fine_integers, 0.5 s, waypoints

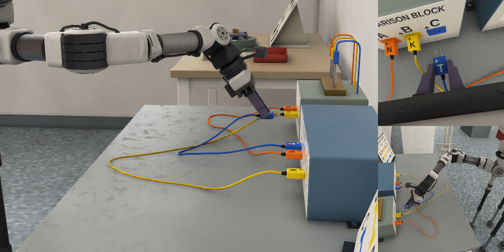R 912 108 70, 57 3 -82, 6 -100 0, 24. Camera 974 -1332 452, -17 95 -28, 99 17 -2
91154,10755,7047,-29821,-867,-9385,2388

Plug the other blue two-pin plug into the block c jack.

94262,10826,5768,-29928,-505,-9574,0
